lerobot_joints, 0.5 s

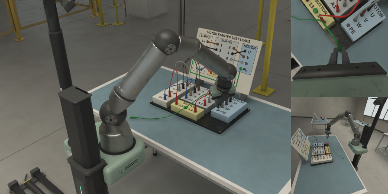R joints 51 33 26 102 10 47 -93, 527 -200 1002, 19 30 -93, 84 -54 0, 12. Torso joints 565. Base. Camera -710 -1002 1888, 60 63 -49, 70 -71 -7
{"j1.pos": 50.6, "j2.pos": 32.8, "j3.pos": 25.7, "j4.pos": 101.6, "j5.pos": 10.2, "j6.pos": 47.2, "j7.pos": -93.2, "grip.pos": 11, "t1.pos": 565.0, "forward.pos": 0.0, "left.pos": 0.0, "turn_left.pos": 0.0}

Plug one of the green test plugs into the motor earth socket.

{"j1.pos": 55.1, "j2.pos": 44.4, "j3.pos": 35.9, "j4.pos": 99.7, "j5.pos": 25.2, "j6.pos": 35.0, "j7.pos": -97.6, "grip.pos": 0, "t1.pos": 564.9, "forward.pos": 0.0, "left.pos": 0.1, "turn_left.pos": 0.0}
